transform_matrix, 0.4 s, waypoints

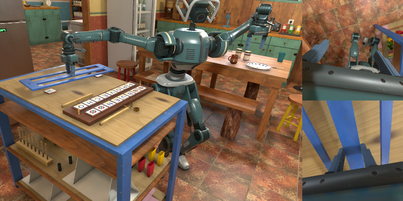R -74 -758 96, -1 -1 -100, 93 37 -1, 39. L 349 228 310, 0 0 -100, 0 -100 0, 110. Base. Camera 1244 -922 557, -79 43 -43, 45 89 7
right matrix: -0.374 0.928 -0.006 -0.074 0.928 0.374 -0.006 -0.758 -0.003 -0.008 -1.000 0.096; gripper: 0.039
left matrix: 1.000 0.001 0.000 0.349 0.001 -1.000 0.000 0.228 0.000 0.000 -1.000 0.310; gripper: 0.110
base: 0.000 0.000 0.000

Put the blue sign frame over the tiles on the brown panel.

right matrix: -0.434 0.901 -0.003 0.056 0.901 0.434 0.000 -0.672 0.001 -0.003 -1.000 0.097; gripper: 0.028
left matrix: 1.000 0.001 0.000 0.349 0.001 -1.000 -0.001 0.228 0.000 0.001 -1.000 0.310
